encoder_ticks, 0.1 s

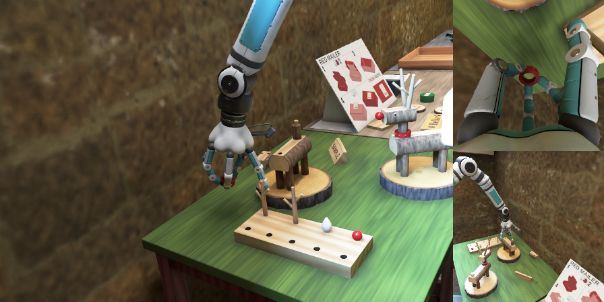R joints -11 50 97 0 19 -79, 659 120 103, 24 5 -97, 0 100 5, 33, tips 0 -23 147, 91 -30 145, 15 21 146, -14 20 147, -98 -32 141. Torso joints 804. Base. Camera 33 832 544, 61 -70 -36, -78 -61 -13
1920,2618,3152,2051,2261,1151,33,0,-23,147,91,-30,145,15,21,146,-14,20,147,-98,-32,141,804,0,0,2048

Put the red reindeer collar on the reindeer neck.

1939,2551,3230,2054,2204,1222,18,0,-14,143,92,-30,144,11,14,143,-10,13,143,-100,-33,140,804,0,0,2048
